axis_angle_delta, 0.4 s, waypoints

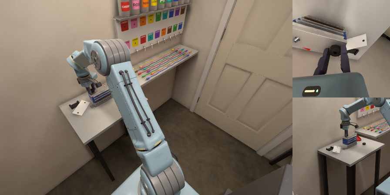R 645 -45 120, 0 0 -100, -50 86 0, 28. Base. Camera -1 127 635, 52 -50 -69, -70 -72 0

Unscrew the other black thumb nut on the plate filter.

position: -0.6 -0.9 0.0; rotation: 0.00 0.00 1.00 49.9; gripper: 0.0
base: 0.0 0.0 0.0
